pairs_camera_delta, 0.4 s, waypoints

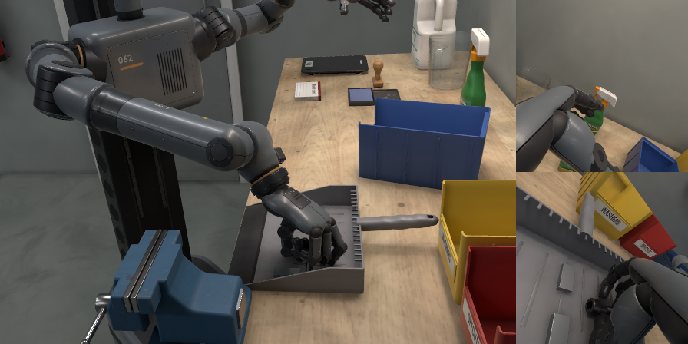R 85 150 833, 4 95 32, 83 14 -54, 12, tips 17 27 108, 26 66 109, 6 43 74, -13 40 66. L 255 -383 1199, 29 80 -53, -95 17 -27, 96, tips 17 13 122, 29 -106 123, 6 -107 125, -18 -107 121. Camera 541, -8 -88 -48

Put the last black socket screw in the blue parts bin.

R: position x=+0 y=+2 z=+1 rotation rx=+0.2 ry=+0.5 rz=+0.0 grip=-6 thumb thumb_x=+0 thumb_y=+5 thumb_z=+0 index index_x=-1 index_y=-5 index_z=+0 middle middle_x=+0 middle_y=+0 middle_z=+0 ring ring_x=+0 ring_y=+0 ring_z=+0 | L: position x=+0 y=+0 z=-1
